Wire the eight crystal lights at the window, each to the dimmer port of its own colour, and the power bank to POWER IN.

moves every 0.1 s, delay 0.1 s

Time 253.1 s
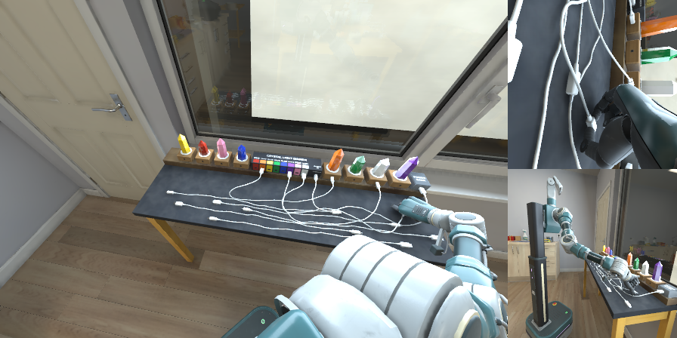C549 R655672345537581545424500565006t519531607i518559608m507545564r490543556l478541551e599609257 E465548

Rt499498499m500500506r500499504l501498505
R498499500m500500506l500499504
Rm500500506r500499507
Rt499501500m500499505r500499505l500500502
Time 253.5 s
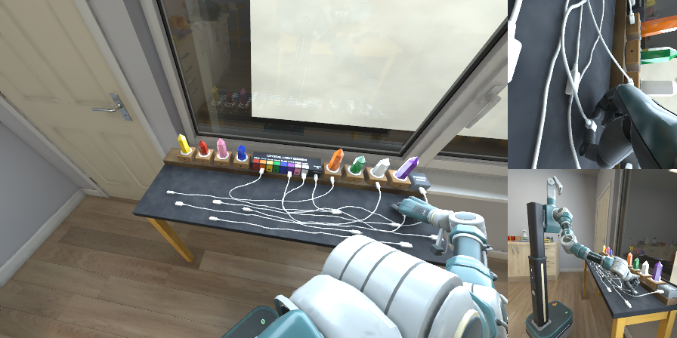C549 R655672345537581545424500565010t518529606i518564608m507544571r490541561l478540555e599609257 E465548

R497499498r500499504
R495498497r500500502
R495498496l500500502
R495498497
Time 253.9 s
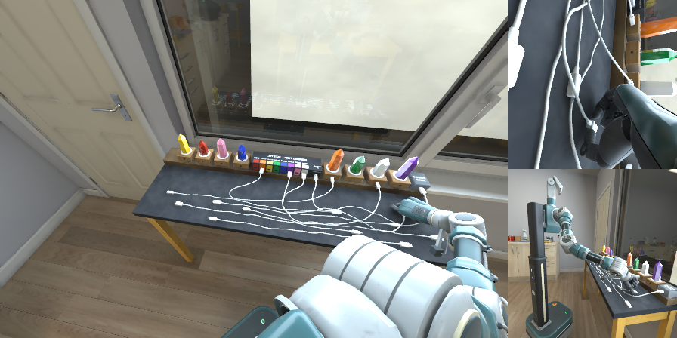C549 R654672344537581545424500565009t517530607i518564608m507543574r490540566l478539557e599609255 E465548

hold
Rl501500501
hold
hold
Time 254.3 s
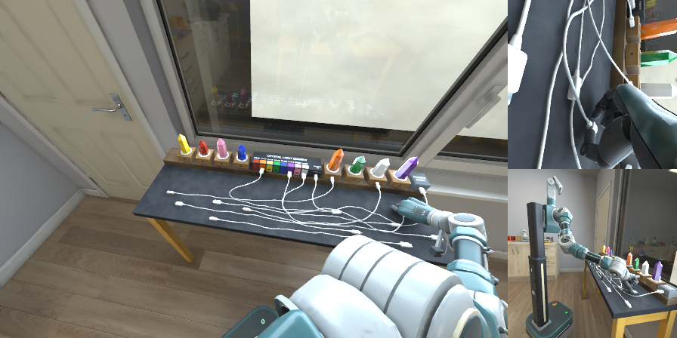C549 R653672344537581545424500565009t517530607i518564608m507543574r490540566l479539559e599609255 E465548

Rt500502500i500498500l500500501
Rt500505500i501495500
Ri501495500
Ri501495500
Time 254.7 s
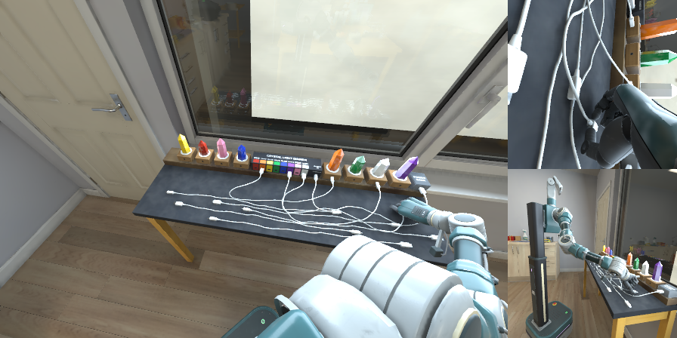C549 R653672344537581545424500565003t517534607i518560608m507543574r490540566l479539560e599609255 E465548

Rt500500499i500498499
Rt501508495i502490494m500500498r500500498l500500498
Rt503517489i504483488m500500497r500500497
Rt503521487i504480486m500500497l501500497
